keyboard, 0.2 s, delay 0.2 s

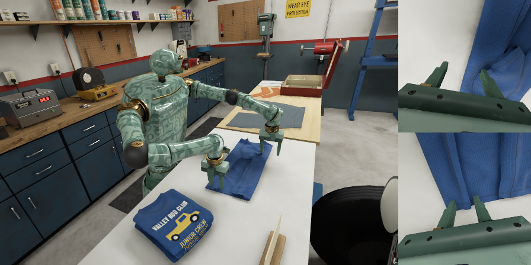R 24 606 683, 0 100 1, 88 0 -48, 38. L 318 586 881, 0 100 -1, -88 0 48, 70. Base. Camera 631, -4 45 89, 100 8 0

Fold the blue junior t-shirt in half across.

R> d4 r3 s2 i2 j3 x8 L> a6 r14
